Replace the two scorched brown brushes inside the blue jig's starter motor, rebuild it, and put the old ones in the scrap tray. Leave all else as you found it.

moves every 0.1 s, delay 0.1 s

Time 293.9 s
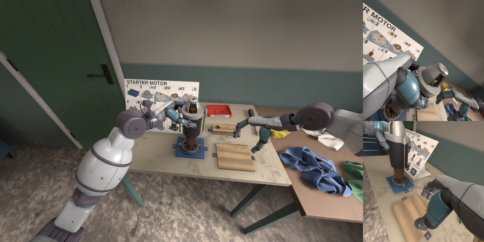C544 R571620348472595485452500588076t521509653i534606655m509606655e665549242 L510593361595531495498492400077t513489653i532394655m508390655e398642263

hold
L500498498
L500501498
L501505497
L500506498500501500500
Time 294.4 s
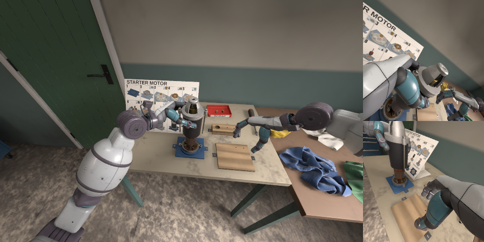C544 R571620348472595485452500588076t521509653i534606655m509606655e665549242 L510594361595531495498492400077t513489653i532394655m508390655e398642262

L500507498
L499508499
L499509499
L499508499
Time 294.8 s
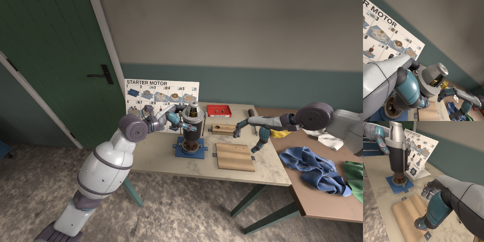C544 R571620348472595485452500588076t521509653i534606655m509606655e665549242 L511600361595531494497492400077t512489653i532394655m508390655e398643259

L499507499
L499507498
L499508498
L500509498
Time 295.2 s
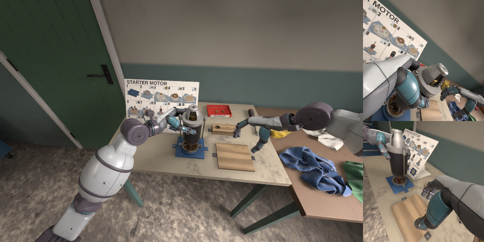C544 R571620348472595485452500588076t521509653i534606655m509606655e665549242 L511604361595531494497492400077t512489653i532394655m508390655e398644257

L499511499
L499512499
L499512499
L500512498
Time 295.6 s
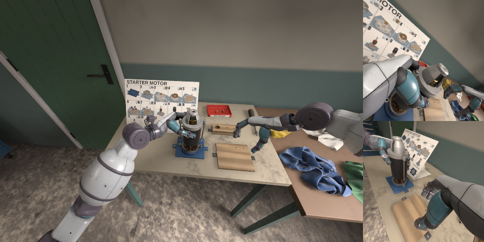C544 R571620348472595485452500588076t521509653i534606655m509606655e665549242 L511610361595531494497492400077t513489653i532394655m508390655e397645254

L499510499
L499505499
L499499499
hold
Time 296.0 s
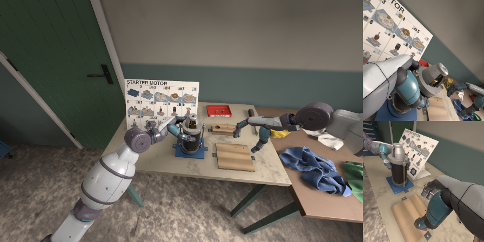C544 R571620348472595485452500588076t521509653i534606655m509606655e665549242 L511615361595531494497492400077t513489653i532394655m508390655e397645251

L499496499
hold
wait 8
L500497499
hold
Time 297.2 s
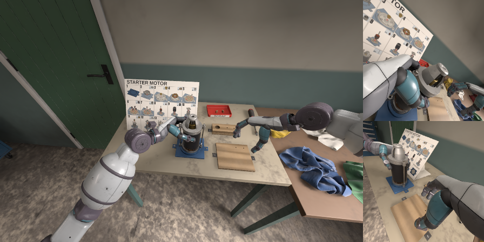C544 R571620348472595485452500588076t521509653i534606655m509606655e665549242 L511616361595531494497492400077t513489653i532394655m508390655e397645251

L500498499
L499503499
L499508498
L499507498
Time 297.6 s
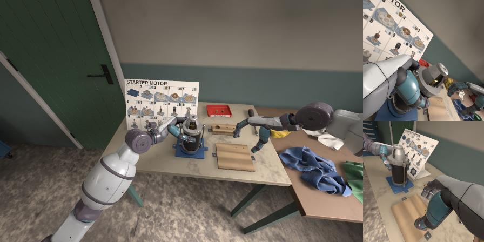C544 R571620348472595485452500588076t521509653i534606655m509606655e665549242 L511617361595531494497492400077t513489653i532394655m508390655e397646251

hold
hold
R500499499
hold
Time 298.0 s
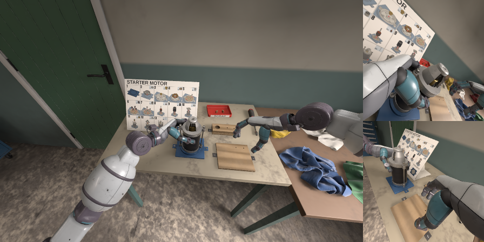C544 R571620348472595485452500588076t521509653i534606655m509606655e665549242 L511619361595531494497492400077t513489653i532394655m508390655e397646249

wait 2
L500497499
hold
Lt510456493i500523498m500525495
L501500499t505478499i500511500m500512499
Lt500500499i499500500m500500501
Lt500501500i500499500m500499500
hold
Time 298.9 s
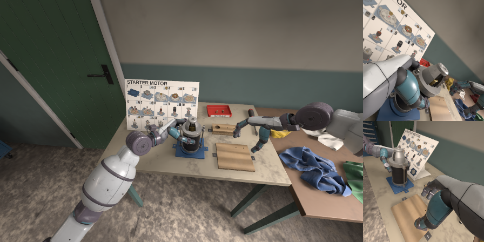C544 R571619348472595485452500588076t521509653i534606655m509606655e665549243 L511619361595531495497492400081t512491652i532392655m508389656e397646250

Lt501500500i501500500m500500499
Lt501501500i500499500m500499500
L500501500499500500500t501505500i500495500m500495500
L500501500t505510500i500490500m501491500
Lt506511501i500489500m501489500
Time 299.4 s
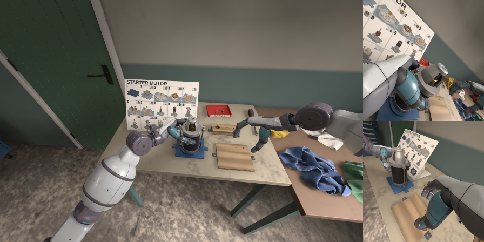C544 R571620348472595485452500588076t521509653i534606655m509606655e665549243 L511619361595531494497492400087t513494653i533388655m508385655e397646250

Lt506510501i501489500m501490500
Lt504507500m500493499
Li500498500m500497499
L497499500i500501500m500501500
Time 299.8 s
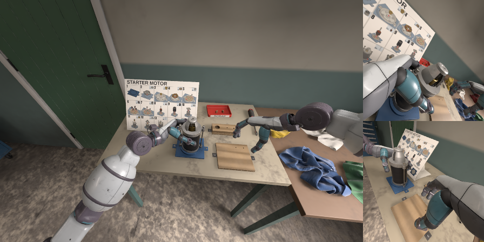C544 R571619348472595485452500588076t521509653i534606655m509606655e665549243 L511620361595531494497491400112t520507653i534375655m509373655e397646250

L494498500m500502500
L488496501m500503500
L481493501
L474491502
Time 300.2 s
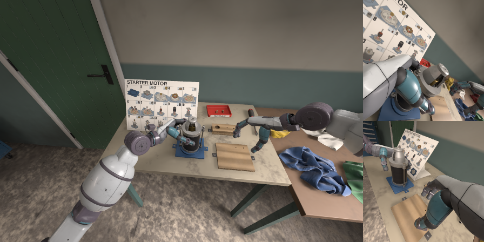C544 R571619348472595485452500588076t521509653i534606655m509606655e665549243 L508619361595531494497491400111t521508653i534377655m509376655e393644249

L469490502
L465488502
L463487502
L467489502
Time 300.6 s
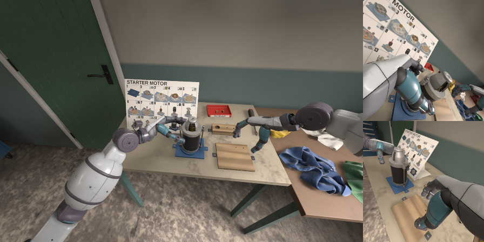C544 R571619348472595485452500588076t521509653i534606655m509606655e665549243 L497615362595531494497492400111t521508653i534377655m509376654e385640249

L476492501
L487496501
hold
hold
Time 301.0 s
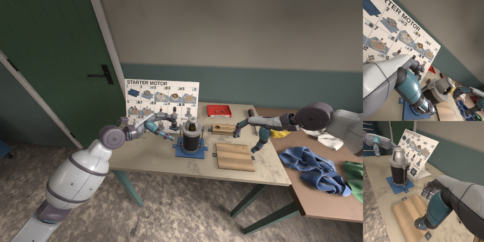C544 R571619348472595485452500588076t521509653i534606655m509606655e665549243 L486611362595531494497492400111t521508653i534377655m509376654e377635247

L501499500
L500499500
Rt500499500i499502500m500499499
Rt500494501i496508501m499482493
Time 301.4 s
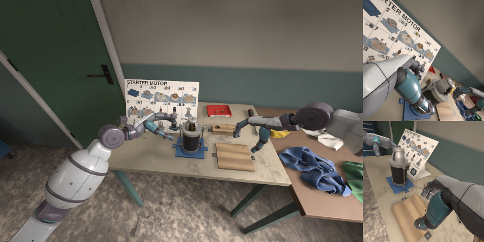C544 R571619348472595485452500588076t521509653i534606655m509606655e665549243 L486611362595531494497492400111t521508653i534377655m509376654e377635247

Rt501486501i493516501m498460474
Rt500481499i490519498m499455453
Rt500484498i492514497m501469450
Rt500490498m502488466
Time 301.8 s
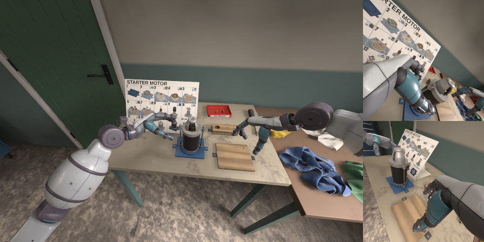C544 R571619348472595485452500588078t521496654i527622655m507566628e665549243 L486611362595531494497492400111t521508653i534377655m509376654e377635247

hold
Ri499500500m500499495
Rt500501500
R502500503501499499500t500504501i499496501m500500499 L498500500501501502500
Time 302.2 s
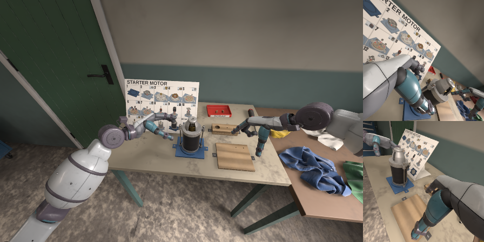C544 R571619348472595485452500588085t521486652i522630653m509554594e665549243 L486611362595531494497492400111t521508653i534377655m509376654e377635247

R505500509502497498500t500507501i500493502 L494501500502503505500
R511501519504494497500t500509501i500491501 L486501501505507510500
R517502530506491496500t500511501i500490501 L477503501507512515500
R522502540508489494500t500511500i500490500 L471503501509515519500
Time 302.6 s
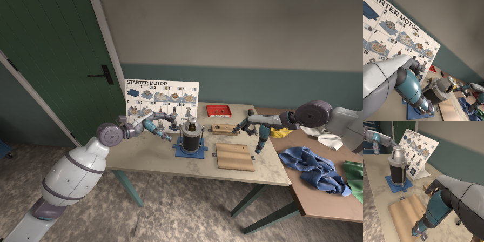C544 R574620353476596488447498585072t522495653i522620655m509554593e664550247 L482612362591540490491496400111t521508653i534377655m509376654e369628252

R524502544508487493500t500511500i500490500 L469504501510517521500
R526502545509486493500t500511500i500490500e490504527 L469503500511518522500
R527503545509486493500t500511500i500490500 L468503500511518523500
R527502546510487493500t500511500i500489500 L469504499511518523500
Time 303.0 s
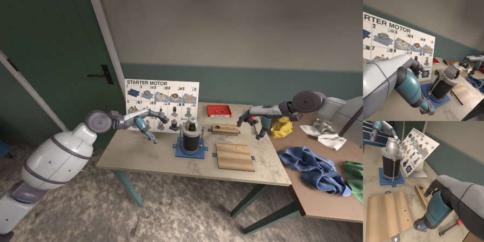C544 R585620371486599496432494573052t522509653i522607655m509554593e660553257 L469615361571567479468504405111t521508653i534377655m509376654e358614260

R526502546510487493500t500504500i500496500 L469504499511518523500
R526502545510487492500t500510499i501489499m500500498e484508531 L471504498510518522500
R526503545509486492500t500499500i500499500m500500501e483504530 L472504498510517521500
R526502545509486492500t500501500i500497500m500500501 L478504499508513517500
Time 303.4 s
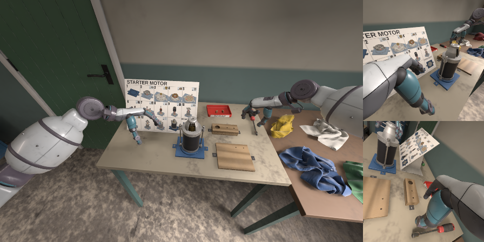C544 R594621388494600506420492560039t522517653i522599655m509554592e655556267 L457617361544587477447504416111t521508653i534377655m509376654e353604264

R526503545510486493500t500505500i500494500m500500501 L485503499505509512500
R527502545510487493500t501522497i502478497m500500497 L492501500503505506500
R527503545510487492500t499500500i500501500m500500499 L497500500501502503500
R526502544509487492500t500495501m500500501e470503537
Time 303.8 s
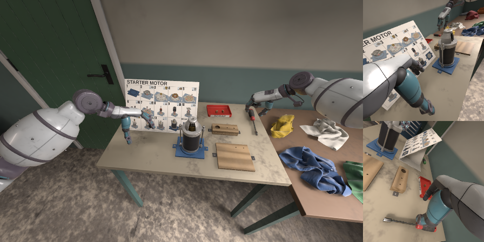C544 R607622410502598520409493540018t522530652i523583653m509554591e643560284 L449619361524595480434501425111t521508653i534377655m509376654e350598267

R524502541509488492500m500500502e469501537
R520501534507490494500t500496500i499504500e470500531
R513502523505493495500e477500524
R508501513
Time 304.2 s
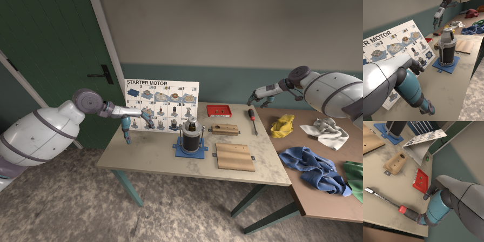C544 R616623424505595531403497525034t521521654i522596655m509554593e633561295 L449619361523595480434500424111t521508653i534377655m509376654e350598267

R504500505502499498500
R501499501501500499500
hold
hold
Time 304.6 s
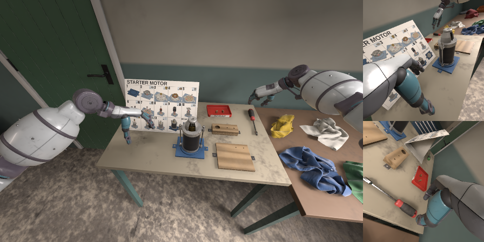C544 R618623428507594534402499522035t521520653i521596654m509554593e630561298 L449619361523595480434500424111t521508653i534377655m509376654e350598267

hold
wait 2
R500500500 L500501500
R500500501
L500501501
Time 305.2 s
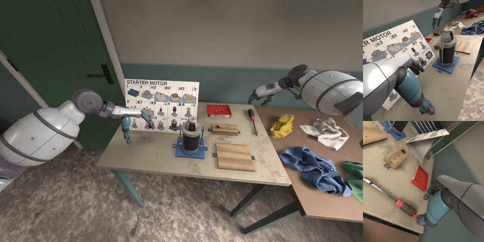C544 R618623428507594534403500522035t521520653i521596654m509554593e630561298 L449619361523595480435500424111t521508653i534377655m509376654e350599267

hold
hold
R501501500t500502500
R501506500t500503500i500499500
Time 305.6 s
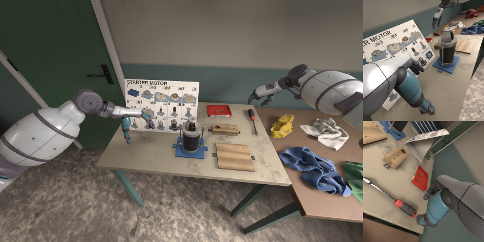C544 R618623428507594534403499522035t521520653i521596654m509554593e630561299 L449619361523595480434500424111t521508653i534377655m509376654e350599267

R500513501500499500500t500506500i500495500m500500498
R500524503t500503500i500497500m499500500
R500531504500498499500t500499500i500499500m500500501
R500534503t500503500i500497500m500500499
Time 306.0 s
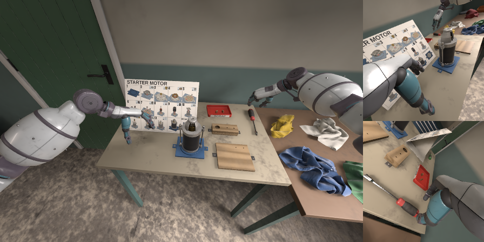C544 R618630429507594534402499521028t521524653i522593654m508554592e625565301 L449619361523595480435500424111t521508653i534377655m509376654e350599268

R500529502t500501500i500499500m500501500
R500523501500500500500i500498500
R500517500t500505499i500495499m500500499
R500510500t500499500i500499500m500500501
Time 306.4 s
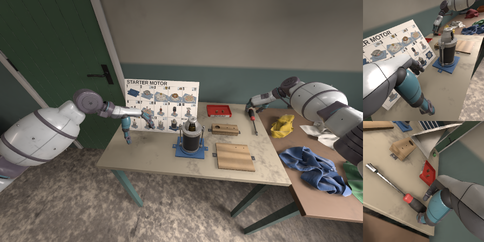C544 R618640430507594533402500520027t521525653i522592655m508555592e621569303 L449619361523595480435500424111t521508653i534377655m509376654e350599267

R500507500t500499500
hold
hold
hold
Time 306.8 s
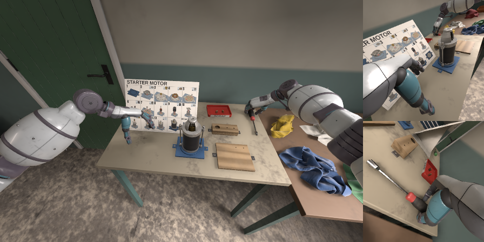C544 R618643430507594534402500520027t521525653i522591655m508554593e620570304 L449619361523595480435500424111t521508653i534377655m509376654e350599268

Rt500503500i500497500
Rt500504500i500496500
Rt500504500i500496500
Rt500504500i501496500
Rt500503500i501496500
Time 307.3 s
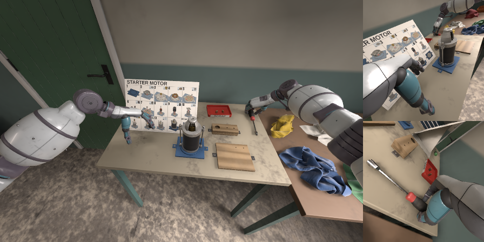C544 R618643430507594534402500520021t521529653i522587655m508554593e620570304 L449619361523595480435500424111t521508653i534377655m509376654e350599267

Rt500503500i501496500
Rt500503500i500496500
Rt500504500i500496500
Rt500499500i499500500
Rt500503499i500497499m500500499
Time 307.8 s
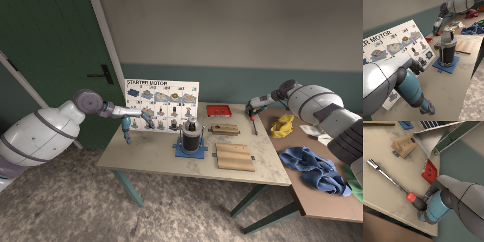C544 R618643430507594534402500520016t522532653i523583655m508555593e620570304 L449619361523595480435500424111t521508653i534377655m509376654e350599268

Rt501507498i501493498m500499496
hold
Rt500507499i501493499m500500496
Rm500500496
